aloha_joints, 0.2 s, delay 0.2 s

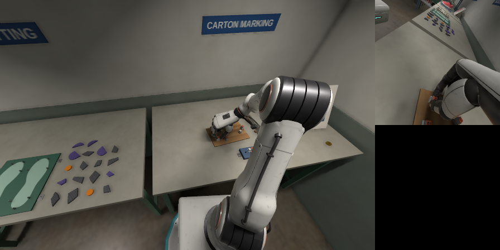R joints 24 25 106 15 81 -155, 524 -70 54, 0 1 -100, 5 100 1, 0, tips 22 49 176, 24 79 178, 9 61 98, -14 57 88, -30 57 79. Torso joints 463. Base. Camera 21 152 729, 67 -3 -74, -5 -100 0
[0.411, 0.443, 1.853, 0.259, 1.420, -2.699, 0.00, 0.022, 0.049, 0.176, 0.024, 0.079, 0.178, 0.009, 0.061, 0.098, -0.014, 0.057, 0.088, -0.030, 0.057, 0.079, 0.463, 0.000, 0.000, 0.000]

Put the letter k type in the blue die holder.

[0.514, 0.306, 1.937, 0.319, 1.379, -2.552, 0.00, 0.022, 0.057, 0.174, 0.025, 0.071, 0.175, 0.009, 0.062, 0.092, -0.014, 0.058, 0.082, -0.030, 0.059, 0.074, 0.463, 0.000, 0.000, 0.000]
